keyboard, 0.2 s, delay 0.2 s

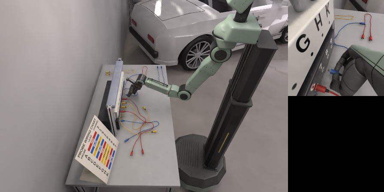R -150 1113 1197, -50 83 -26, 7 34 94, 0, tips 22 41 128, 25 67 131, 8 54 76, -14 52 67. Base. Camera 1977, -1 68 73, 100 1 0

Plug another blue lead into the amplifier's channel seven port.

> x1 thumb 0 -1 1 index 0 1 1
